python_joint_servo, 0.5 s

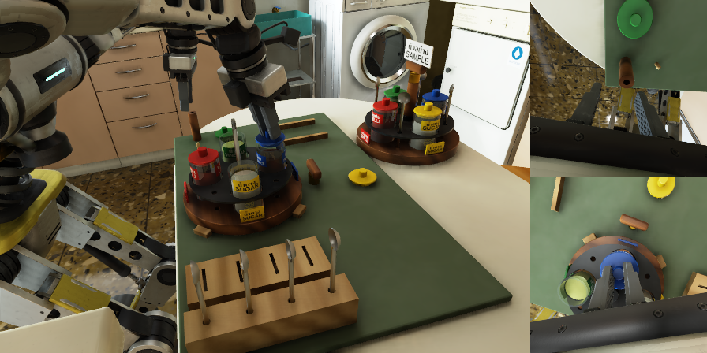R joints 124 27 -117 99 -68 62 23, 476 -66 142, 21 18 -96, 65 -76 0, 14. L joints 119 60 -107 133 -66 89 -109, 284 203 112, -14 0 -99, 1 -100 0, 46. Torso joints 262. Base. Camera 464 -627 400, -1 85 -53, 100 -5 -8
right.servo_j([2.163, 0.479, -2.048, 1.734, -1.182, 1.075, 0.399])
right.gripper.move(0.014)
left.servo_j([2.070, 1.039, -1.863, 2.318, -1.158, 1.555, -1.906])
left.gripper.move(0.046)
torso.move(0.262)
base.move(0.000, 0.000, 0.000)

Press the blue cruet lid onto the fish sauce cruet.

right.servo_j([2.133, 0.477, -2.068, 1.750, -1.218, 1.037, 0.418])
right.gripper.move(0.000)
left.servo_j([2.069, 1.037, -1.863, 2.314, -1.158, 1.555, -1.908])
